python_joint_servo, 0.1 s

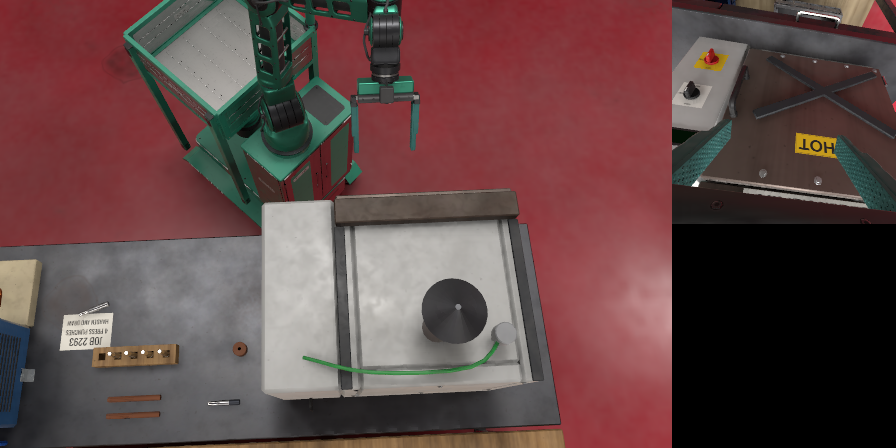R joints 26 -13 43 93 64 61 -3, 684 -87 420, 45 -45 -77, 70 71 0, 128. Camera 1035 -628 1632, -23 24 -94, 74 68 -1
arm.servo_j([0.455, -0.233, 0.754, 1.615, 1.126, 1.070, -0.058])
arm.gripper.move(0.128)

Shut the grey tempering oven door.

finish()
